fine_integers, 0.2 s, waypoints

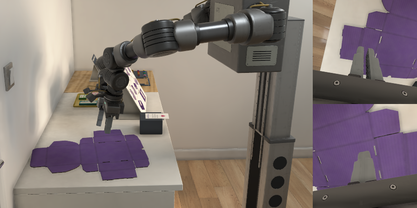R 612 -207 99, 24 21 -95, 2 -98 -21, 0. L 593 92 186, 16 -13 -98, 2 -99 14, 7. Base. Camera 680 1499 745, -18 -93 -31, -98 18 1
61156,-20669,9882,-29101,4,-3544,0,59280,9150,18621,29981,463,2368,666,0,0,0

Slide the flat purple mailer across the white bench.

61077,-20684,9760,-29093,-23,-3541,0,59882,4421,15283,29515,588,3025,46,6,0,4
